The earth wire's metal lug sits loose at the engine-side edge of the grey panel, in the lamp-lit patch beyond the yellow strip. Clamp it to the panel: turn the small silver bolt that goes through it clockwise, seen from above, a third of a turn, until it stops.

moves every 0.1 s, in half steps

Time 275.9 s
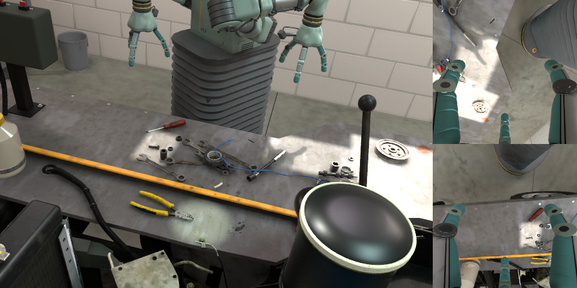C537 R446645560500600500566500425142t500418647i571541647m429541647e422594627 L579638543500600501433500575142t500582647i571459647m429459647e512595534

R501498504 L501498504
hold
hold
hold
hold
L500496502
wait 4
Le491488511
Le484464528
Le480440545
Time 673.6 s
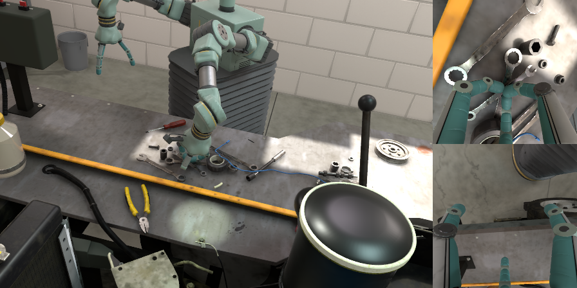C537 R409672591500600500566500425142t500418647i571541647m429541647e397619661 L491700485476594522432467565004t500505630i512496632m488496632e503617538

Lt500502502i497499499m503498499
hold
Lt500501501i496499498m504499498
L500500502t500499499i493501495m507501496
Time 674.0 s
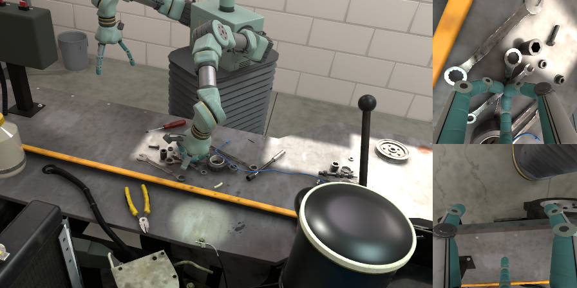C537 R409672591500600500566500425142t500418647i571541647m429541647e397619661 L491700485476594522432467565005t500506631i512495633m488496632e503617538

Lt500498499i492502495
Lt500498499
hold
Lt500499499
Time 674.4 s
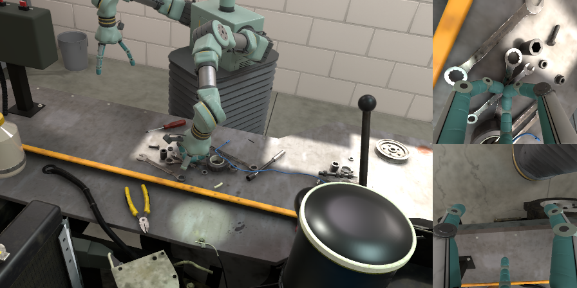C537 R409672591500600500566500425142t500418647i571541647m429541647e397619661 L491700485476595522432467565004t500504630i511496632m488497632e503617538

hold
Lt500501500i494502496
Lt500505502i497499498m503498499
Lt500511503i502497500m499496501
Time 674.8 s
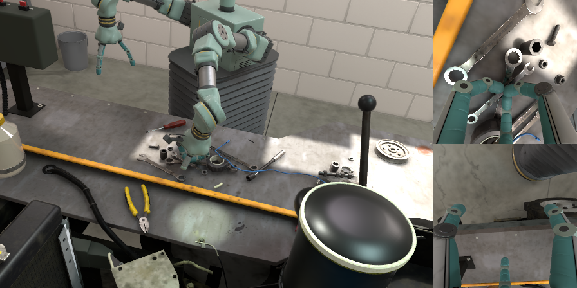C537 R409672591500600500566500425142t500418647i571541647m429541647e397619661 L491700485476594522432467565005t500507630i512496632m488497632e503617538

Lt500511503i503496500m497495501
Lt500509502i504496501m497494502
hold
Lt500501499i501499500m496494502
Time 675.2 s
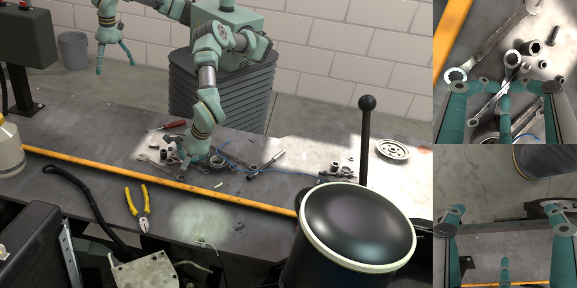C537 R409672591500600500566500425142t500418647i571541647m429541647e397619661 L491700485476594522432467565017t500518633i515491633m487494631e503617538

Lm496494503
hold
hold
hold
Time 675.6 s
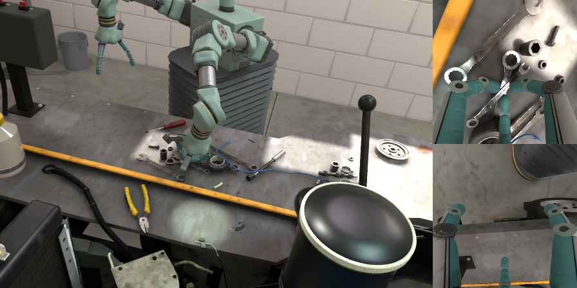C537 R409672591500600500566500425142t500418647i571541647m429541647e397619661 L491700485476595522432467565017t500517632i515491632m486492631e503617538

Lt500500501m496495504
L503498504
L503494504
L503490504m496495504
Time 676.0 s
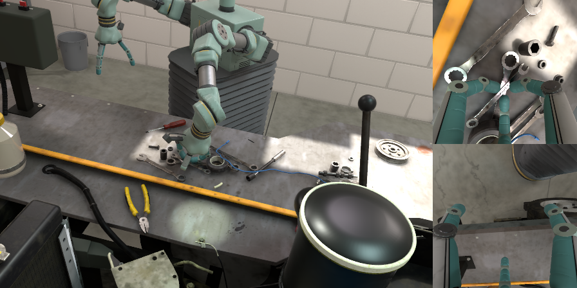C537 R409672591500600500566500425142t500418647i571541647m429541647e397619661 L491700485476595522432467565019t500517633i515491632m485490632e503617538

L502484502m496496504
L502476502
L502466502m498499502
L502464502m502503498
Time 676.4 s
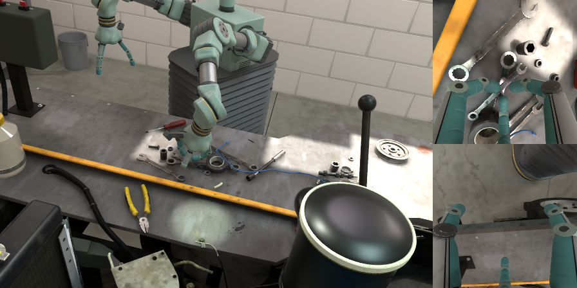C537 R409672591500600500566500425142t500418647i571541647m429541647e397619661 L491696485476594522432467565022t500517633i515491632m482487636e504615538

L501468504m503504497
L501478504
hold
hold
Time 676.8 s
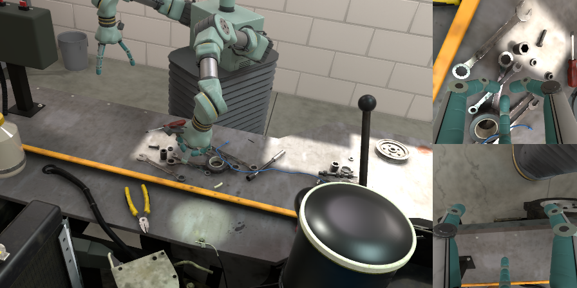C537 R409672591500600500566500425142t500418647i571541647m429541647e397619661 L491693485476594522432467565019t500517633i515491632m485491633e504613539

L500496502
hold
hold
hold
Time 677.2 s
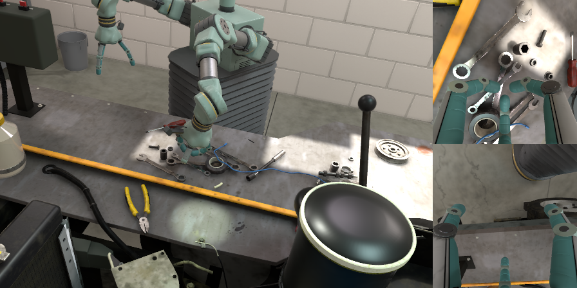C537 R409672591500600500566500425142t500418647i571541647m429541647e397619661 L491693485476594522432467565019t500517633i515491632m485491633e505613539

hold
hold
hold
hold
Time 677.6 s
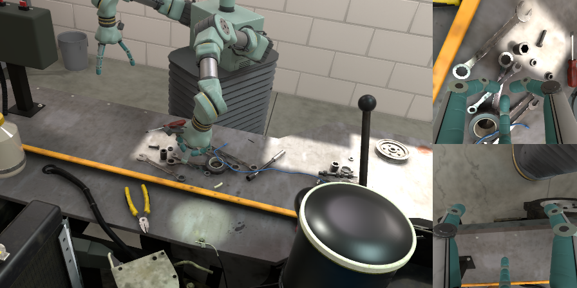C537 R409672591500600500566500425142t500418647i571541647m429541647e397619661 L491693485476594522432467565019t500517633i515491632m485491633e505613539

hold
hold
hold
hold
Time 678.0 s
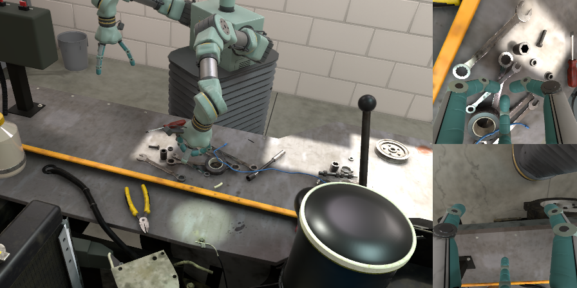C537 R409672591500600500566500425142t500418647i571541647m429541647e397619661 L491693485476594522432467565019t500517633i515491632m485491633e505613539

hold
hold
hold
hold
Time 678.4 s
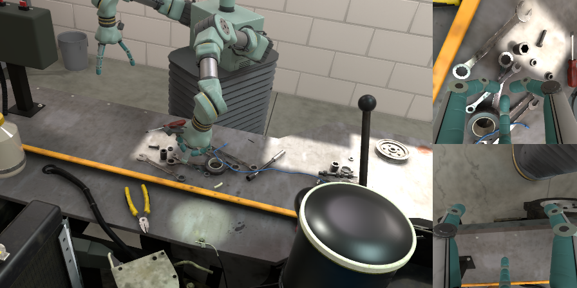C537 R409672591500600500566500425142t500418647i571541647m429541647e397619661 L491693485476594522432467565019t500517633i515491632m485491633e505613539

L503490504496488499500t500508500i507496501m494497500
L503482504492474499500t500516501i514492502m486492501
L503478504488462498500t500518506i520488511m480488511
L503478504486456498500t500518512i513492510m486492510
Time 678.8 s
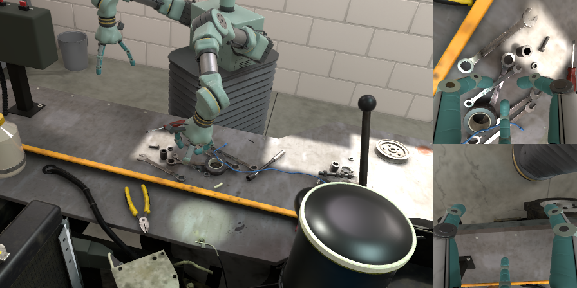C537 R409672591500600500566500425142t500418647i571541647m429541647e397619661 L492691485474595516425470558045t500531635i526485636m474485636e502610542

L502480502486454498500i510494509m490495509
L502480500486454498500i505497504m495497504
L502480500486454498500t500503502
L504480497486454498500t500501500
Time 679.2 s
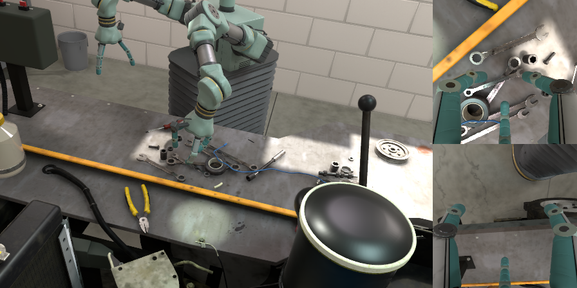C537 R409672591500600500566500425142t500418647i571541647m429541647e397619661 L492688484473596500410475536070t500543646i537478645m463478645e496607549

L504482497486452498500t500500499
L504482497486452498500t500500499
L503484496486452498500
L503484496486454498500t500501500
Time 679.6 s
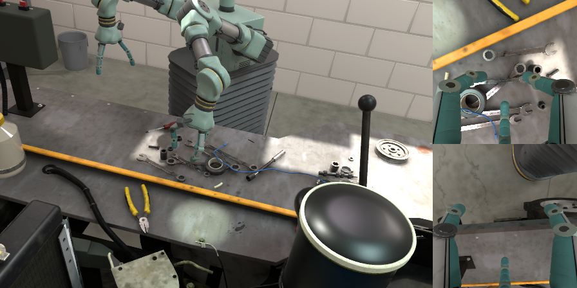C537 R409672591500600500566500425142t500418647i571541647m429541647e397619661 L492686483477596485403478512070t500543645i537478645m463478645e489607556

L505486493486454498500
L505486493486454498500
L505488491486452498500
L505488491485452496500
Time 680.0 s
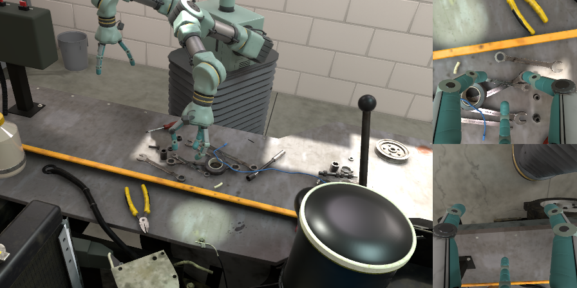C537 R409672591500600500566500425142t500418647i571541647m429541647e397619661 L493684481484595472403480487070t500543645i537478645m463478645e482611562

L505490489486452498500
L505492489486454498500
L505494489486454498500
L505498489486454498500
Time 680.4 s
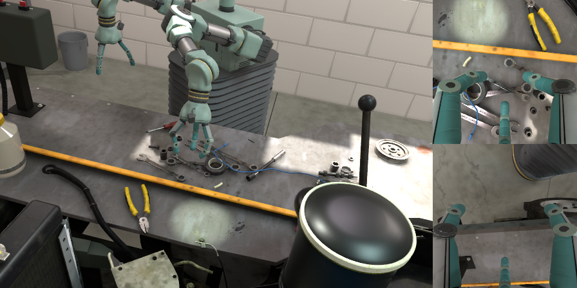C537 R409672591500600500566500425142t500418647i571541647m429541647e397619661 L494683479494592461409479464070t500543645i537478645m463478645e476617567

L505502489485454496500
L505506489486452498500
L503508492486452498500
L503510494486454498500
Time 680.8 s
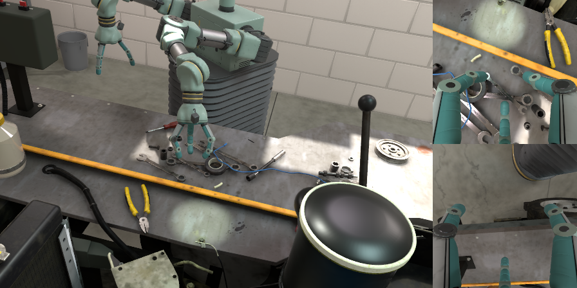C537 R409672591500600500566500425142t500418647i571541647m429541647e397619661 L495684477507589454422476442070t500543645i537478645m463478645e470627570

L501514496488466498500e483544510
L502514498e490532503
hold
hold
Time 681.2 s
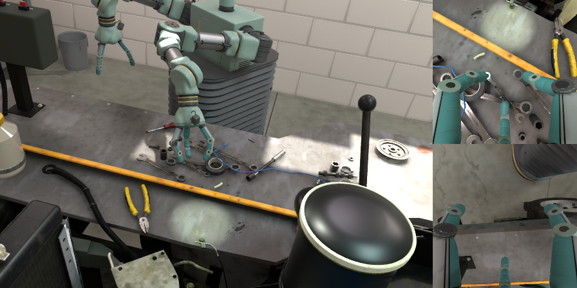C537 R409672591500600500566500425142t500418647i571541647m429541647e397618661 L495686476513587452429475435070t500543645i537478645m463478645e468632572

L502500502500498500500
hold
L502498502
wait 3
L504496499
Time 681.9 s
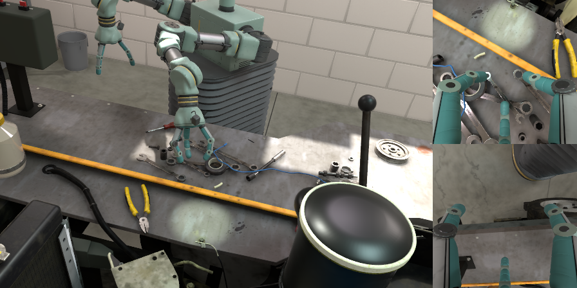C537 R409672591500600500566500425142t500418647i571541647m429541647e397618661 L495687476514587452429475434070t500543645i537478645m463478645e468633572

hold
hold
hold
L500506498
L499514496
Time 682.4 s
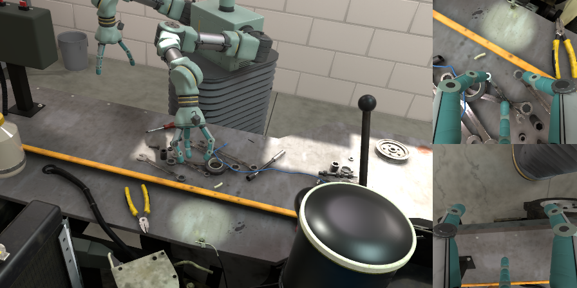C537 R409672591500600500566500425142t500418647i571541647m429541647e397618661 L495686476514587452429475434070t500543645i537478645m463478645e468633572

L499522496
L499522496
L500520498
L502514500
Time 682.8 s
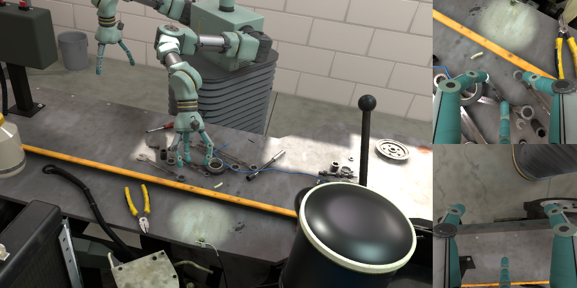C537 R409672591500600500566500425142t500418647i571541647m429541647e397618661 L495691475514587452429475434070t500543645i537478645m463478645e468636571

L504508501
L508502501
L514502498
L520502495
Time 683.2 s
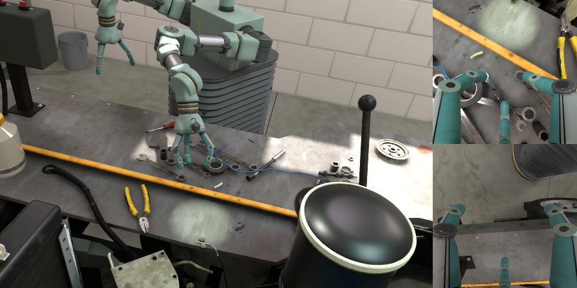C537 R409672591500600500566500425142t500418647i571541647m429541647e397618661 L495692475514587452429475434069t500543645i537478645m464479645e468636571

L526500495m498499501
L529500494
L531500494
L531500494m497498501
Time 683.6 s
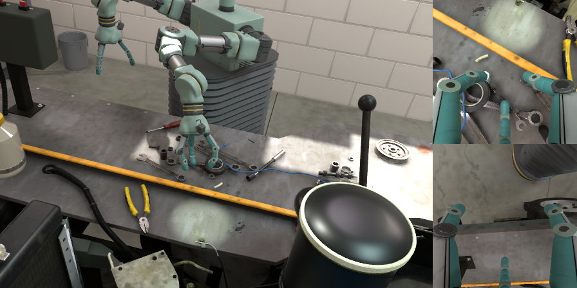C537 R409672591500600500566500425142t500418647i571541647m429541647e397618661 L500692474514587452429475434069t500543645i537478645m464480645e469636568

L527500494
L524500497m496497501
L516500498
L510500499
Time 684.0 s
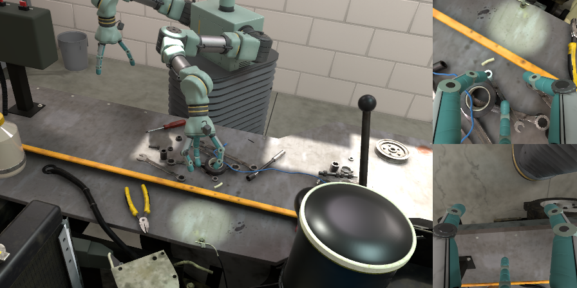C537 R409672591500600500566500425142t500418647i571541647m429541647e397619661 L503692473514587452429475434069t500543645i537478645m464480645e470635567

L506494499m496496501
L504488501
L502480502
L502472502
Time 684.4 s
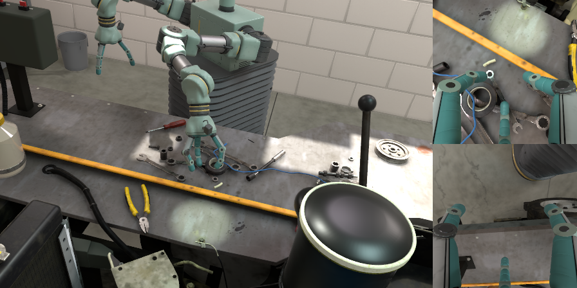C537 R409672591500600500566500425142t500418647i571541647m429541647e397619661 L504691473514587452429475434072t500543645i537478645m461477646e471634566

L498464502m501501499
L496462501m502502499
L494470501
L496480501
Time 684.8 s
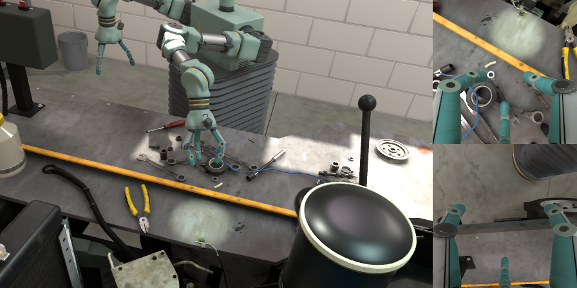C537 R409672591500600500566500425142t500418647i571541647m429541647e397618661 L503685473514587452429475434071t500543645i537478645m462478645e471631567

hold
hold
hold
L490492489494506501500t500504501i504498501m497499501
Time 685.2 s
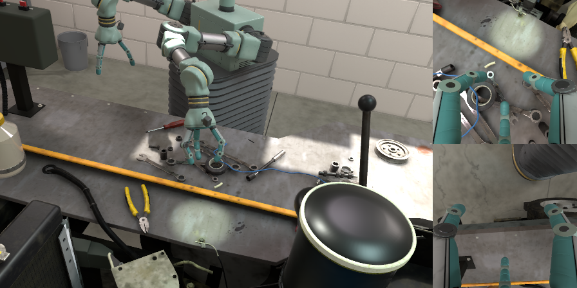C537 R409672591500600500566500425142t500418647i571541647m429541647e397618661 L503685472514587452429475434071t500543645i537478645m462478645e471631567

L478486475490514501500t500512501i511494501m490494501
L464480456482524502500t500520501i518490501m483490501
L452476446478528503500t500518501i518490501m482489501
L445476437474534503500t500514500m487493500e508504483
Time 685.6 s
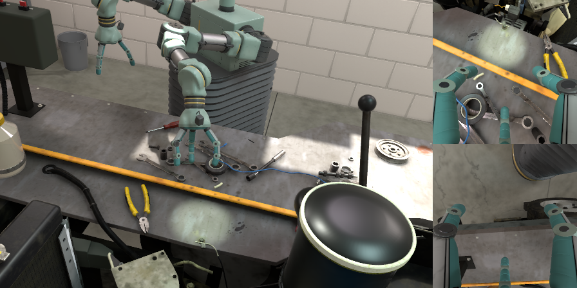C537 R409672591500600500566500425142t500418647i571541647m429541647e397618661 L496682465506582443422468446111t500563647i555468647m445468647e471631566

L441478433474534503500e511506478
L438480430472536504500e513510474
L436482430472536504500e514518470
L436486430472538504500e517522463
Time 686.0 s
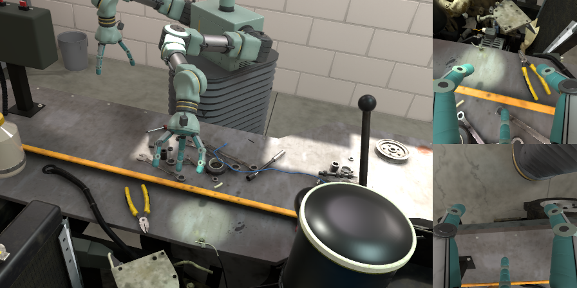C537 R409672591500600500566500425142t500418647i571541647m429541647e397618661 L485678453492572431414460469119t500568646i558467647m441466647e473632563

L436490430472538504500e521528459
L438492428470536504500e524534452
L438494428470536504500e528540450
L438498428472536504500e535544443
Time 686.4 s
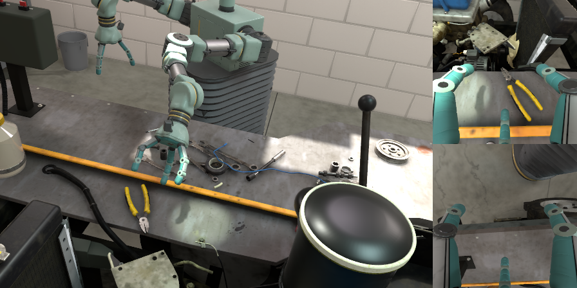C537 R409672591500600500566500425142t500418647i571541647m429541647e397618661 L476677442478562425411456491119t500568646i558467647m441466647e477636556

L438500428472536502500e542548436
L440504425474534503500e553550430
L442508427476530503500
L449512434484522502500
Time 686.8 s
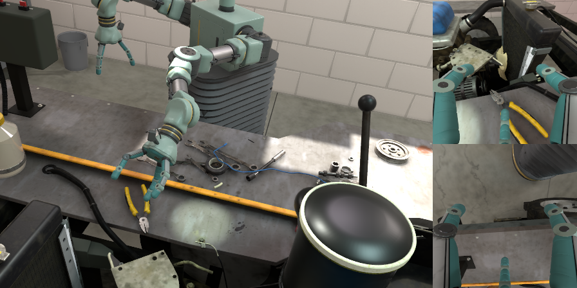C537 R409672591500600500566500425142t500418647i571541647m429541647e397618661 L463678427461549423412456517119t500568646i558467647m441466647e484643545

L456516443490512501500
L466516456
L475516467
L485508482
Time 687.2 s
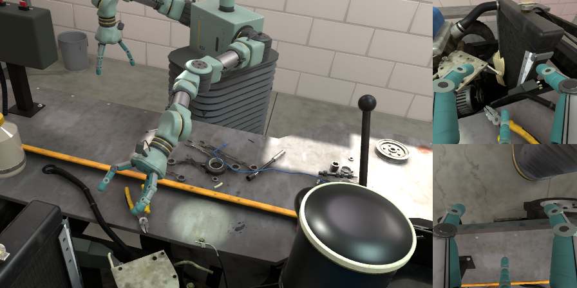C537 R409672591500600500566500425142t500418647i571541647m429541647e397618661 L457682419458547423413456521119t500568646i558467647m441466647e495649535

hold
hold
hold
hold
L503498506
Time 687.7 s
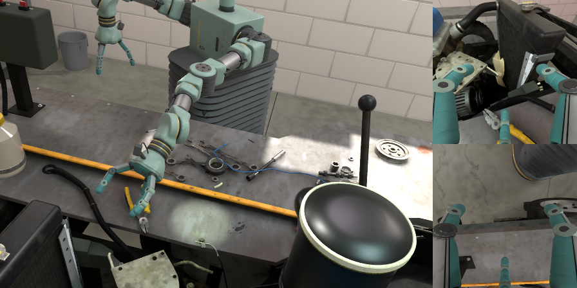C537 R409672591500600500566500425142t500418647i571541647m429541647e397618661 L457682418458547423413456521119t500568646i558467647m441466647e499650533

hold
hold
hold
L503506508
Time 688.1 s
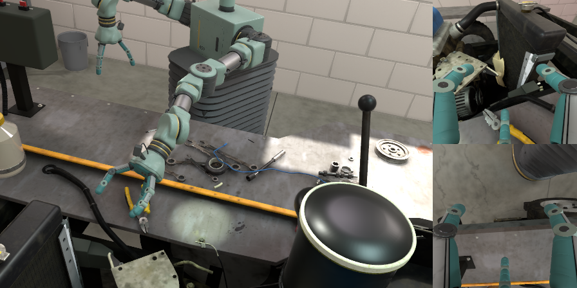C537 R409672591500600500566500425142t500418647i571541647m429541647e397618661 L457682418458547423413456521119t500568646i558467647m441466647e499651533

L503516508
L505524507
L505522507
L509514507
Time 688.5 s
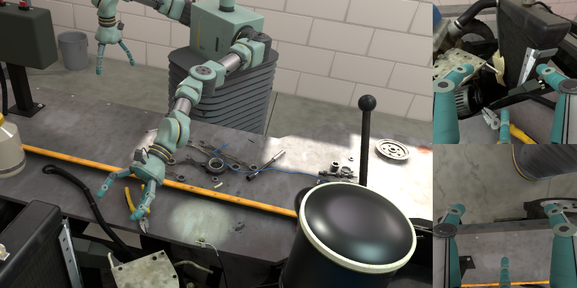C537 R409672591500600500566500425142t500418647i571541647m429541647e397618661 L457686418458547423413456521119t500568646i558467647m441466647e499653533

L511506509
L517500508502498500500
L523498507504496497500
L529496506506492497500
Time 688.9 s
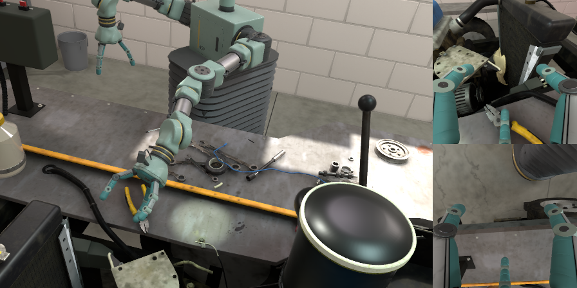C537 R409672591500600500566500425142t500418647i571541647m429541647e397618661 L459687419459548423412456519119t500568646i558467647m441466647e498653534

L535498505507490495500
L539498505509488495500
L543498504511488494500
L545498504512486496500
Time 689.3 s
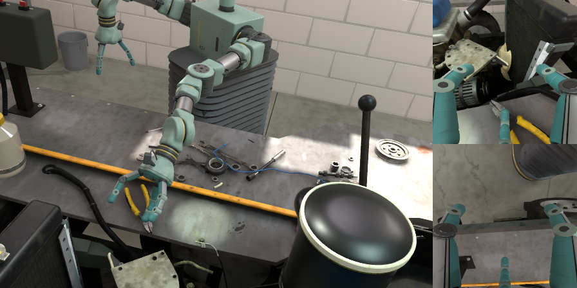C537 R409672591500600500566500425142t500418647i571541647m429541647e397618661 L464688419464553423410457512119t500568646i558467647m441467647e497652534

L547498504512486496500
L547500506513486494500m500499500
L549500506513486494500
L547500506513488494500
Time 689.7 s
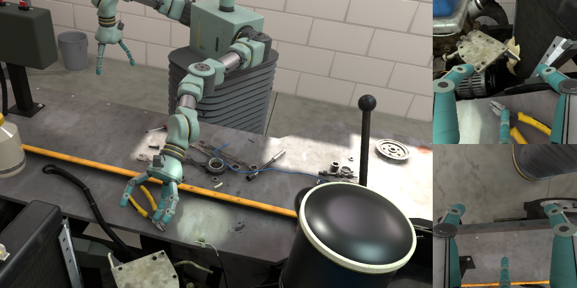C537 R409672591500600500566500425142t500418647i571541647m429541647e397618661 L473688418473560425408460501120t500568646i558467647m441466647e498650533

L547500504512488496500
L543500504512488496500
L541500505510488497500
L535500505510490497500
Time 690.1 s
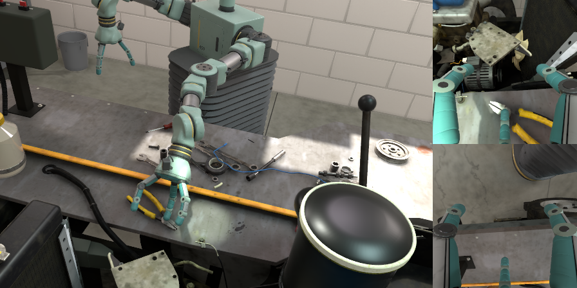C537 R409672591500600500566500425142t500418647i571541647m429541647e397618661 L480689418479565427408462492120t500568646i558467647m441466647e500650532

L531498504508492497500
L523498505
L515496504504496499500
L509496505
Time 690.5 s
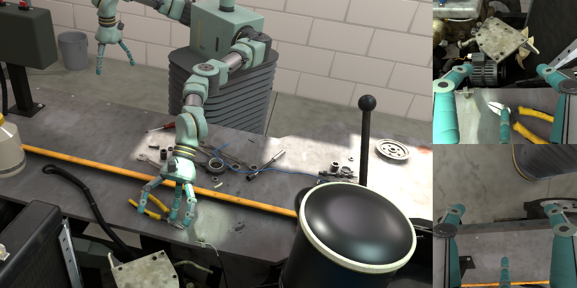C537 R409672591500600500566500425142t500418647i571541647m429541647e397618661 L484689418482568429408463488120t500568646i558467647m441466647e502649531

hold
hold
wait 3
L501496508
L501496510
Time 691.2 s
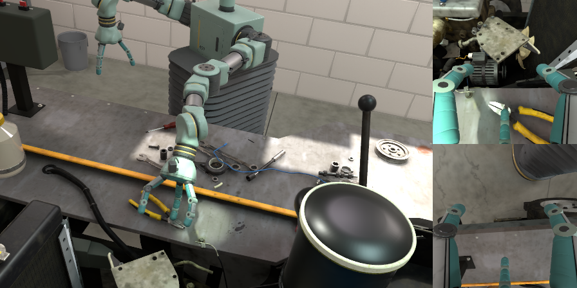C537 R409672591500600500566500425142t500418647i571541647m429541647e397618661 L484689418482568429408463487120t500568646i558467647m441466647e502649531

hold
hold
hold
hold
L505496509500498500500
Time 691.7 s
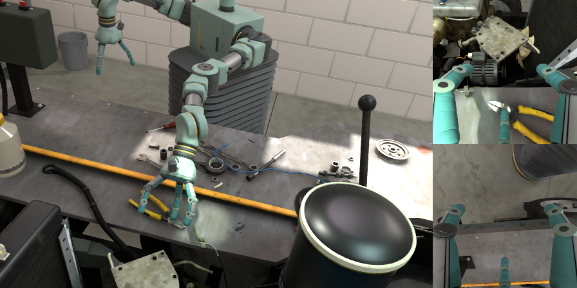C537 R409672591500600500566500425142t500418647i571541647m429541647e397618661 L484689419482568429408463487120t500568646i558467647m441465647e501649531

L510496513502496500500
L515496518502494500500
L519496522504494499500
L519498522504494499500
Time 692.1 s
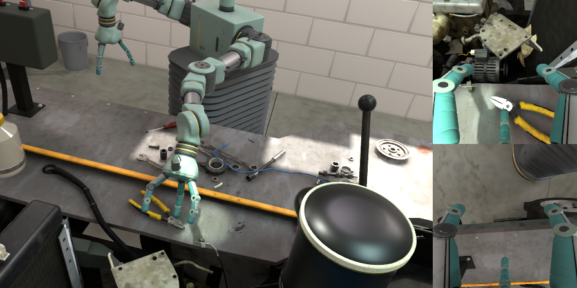C537 R409672591500600500566500425142t500418647i571541647m429541647e397618661 L486690421484569429408463484120t500568646i558467647m441466647e498649533

L517496520504494497500
L514490514
L511482511504498499500
L507484507502500500500
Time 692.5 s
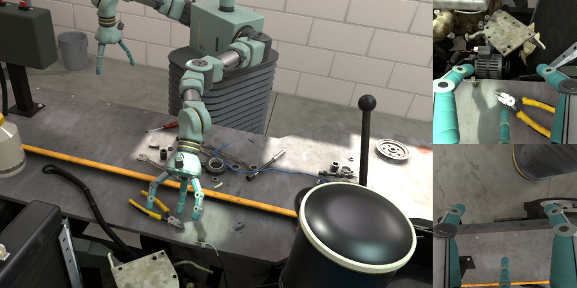C537 R409672591500600500566500425142t500418647i571541647m429541647e397618661 L488688423487571431408464481120t500568646i558467647m441466647e496648535

L503488506
hold
hold
hold
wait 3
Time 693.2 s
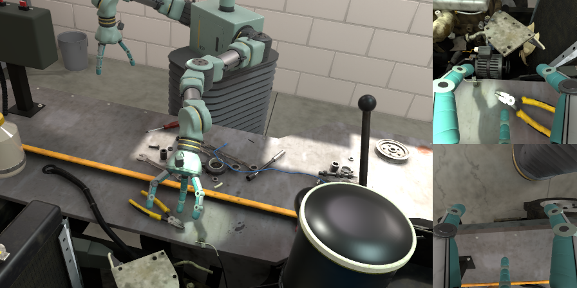C537 R409672591500600500566500425142t500418647i571541647m429541647e397618661 L488688423487571431408464481120t500568646i558467647m441466647e496647535

L503478506t500505500i505497499m496498500
L505460509
L511436521504498499500e497456506
L519424536508496499500i502499500e489448511
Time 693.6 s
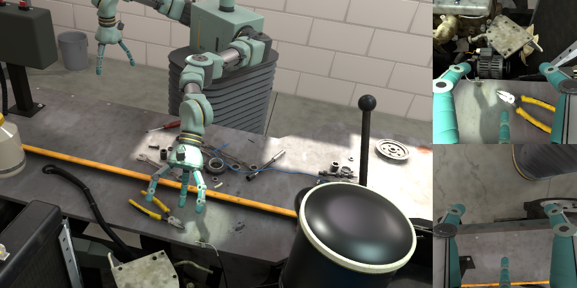C537 R409672591500600500566500425142t500418647i571541647m429541647e397618661 L489682424487572432408465481129t500573646i563464646m438464647e496644535

L528418557512494498500m499500500e477436525
L538420574516492498500
L542432589518492498500
L547444599520492497500
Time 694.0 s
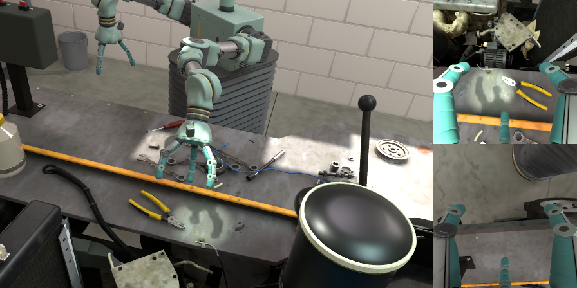C537 R409672591500600500566500425142t500418647i571541647m429541647e397618661 L494671434490577436409467475130t500573646i564464647m437464647e491633541

L548458605520492497500
L547468609520492497500
L543480609520492497500
L540488608520492497500
